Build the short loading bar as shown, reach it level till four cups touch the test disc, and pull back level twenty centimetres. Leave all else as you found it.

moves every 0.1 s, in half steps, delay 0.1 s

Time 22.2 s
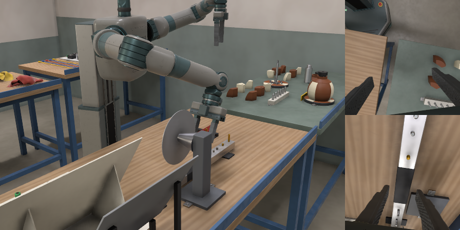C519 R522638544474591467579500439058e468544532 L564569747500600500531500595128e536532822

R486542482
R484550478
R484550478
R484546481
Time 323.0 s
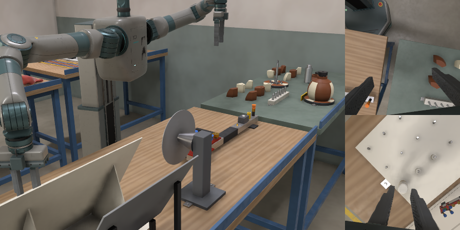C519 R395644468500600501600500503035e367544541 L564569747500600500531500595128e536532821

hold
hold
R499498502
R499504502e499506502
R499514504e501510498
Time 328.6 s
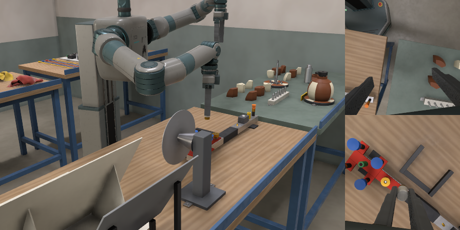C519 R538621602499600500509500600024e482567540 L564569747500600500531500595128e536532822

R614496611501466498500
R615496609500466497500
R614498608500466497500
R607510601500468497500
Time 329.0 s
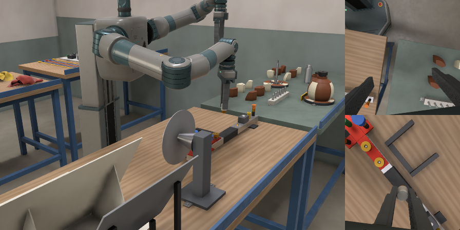C519 R559621622499600500489500599024e504566558 L564569747500600500531500595128e536532822

R595524589501472496500
R566552562501480496500
R538572533501488496500
R513574510
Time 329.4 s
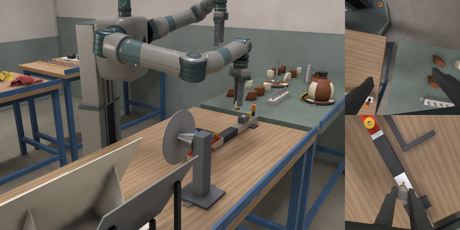C519 R576625638499600499472500596024e518566577 L564570748500600500531500595128e536532822

R503556500
R497530498
R497512498
hold
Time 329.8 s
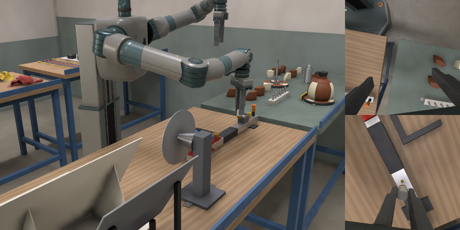C519 R578635640500600500469500595024e518572579 L564569747500600500532500595128e536532821

hold
hold
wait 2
R497498498
R495498496
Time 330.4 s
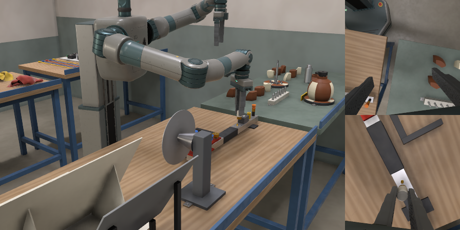C519 R578636640500600500469500595024e518572579 L564569747500600500531500595128e536532822

hold
hold
R497496498
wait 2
R492508497
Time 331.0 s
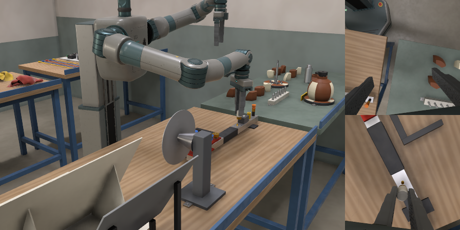C519 R578636639500600500469500595024e518572578 L564569747500600500531500595128e536532822

R486518495
R485524494
R488524493
R494520495
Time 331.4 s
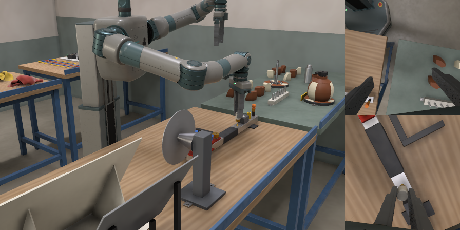C519 R576639638500600500470500595024e517574577 L564569747500600500531500595128e536532822

R497520498
R498518499
R497516500
R496510499
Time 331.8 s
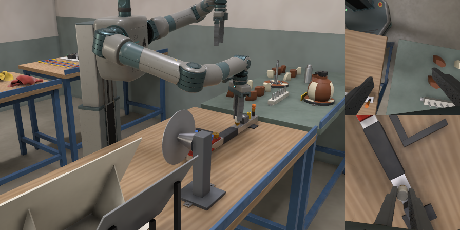C519 R576643638500600500469500595024e516576577 L564569747500600500531500595128e536532822

R497504498
hold
hold
R497500498500516500500
R497500498500538500500
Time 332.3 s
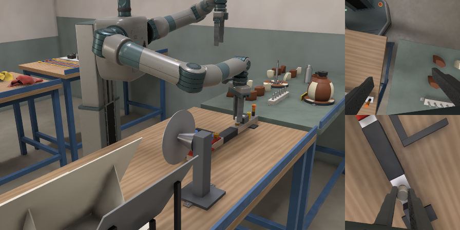C519 R576643638500600500470500595024e516576577 L564569747500600500531500595128e536532822

R497500498500572500500
R497500498500602500500
R497500498500622500500
R497500498500632500500e497530510
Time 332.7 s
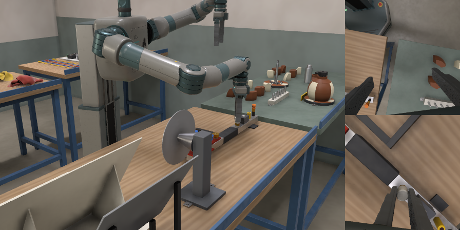C519 R576643638500600500513500599024e516578578 L564569747500600500531500595128e536532822

R497500498500636500500
R497500498500636500500
R497500498500636500500
R497500498500636500500
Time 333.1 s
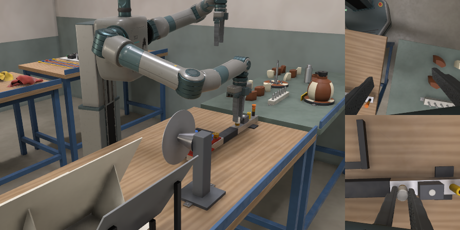C519 R576643638500600500580500560024e515582579 L564569747500600500531500595128e536532821

R497500498500636500500e495532514
R497500498500636500500
R497500498500634500500
R497500498500634500500
